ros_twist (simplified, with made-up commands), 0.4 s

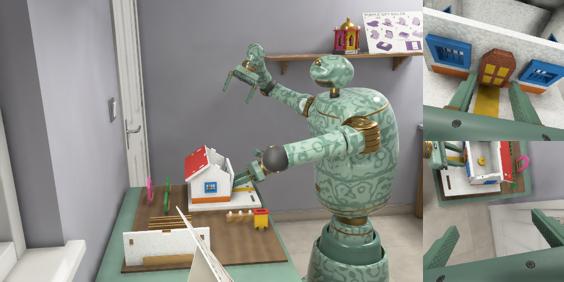R 467 -242 1200, 47 29 -83, 86 8 51, 110. L 511 -6 878, 92 -1 -40, -1 -100 1, 48. Base. Camera 701 1462 1479, -6 -96 -28, -100 8 -3

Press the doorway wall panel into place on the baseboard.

right_twist: {linear: {x: 0.000, y: 0.000, z: 0.000}, angular: {x: 0.00, y: 0.00, z: 0.00}}
right_gripper: {position: 0.110}
left_twist: {linear: {x: 0.029, y: 0.000, z: -0.010}, angular: {x: 0.01, y: -0.01, z: 0.01}}
left_gripper: {position: 0.048}
cmd_vel: {linear: {x: 0.000, y: 0.000}, angular: {z: 0.000}}
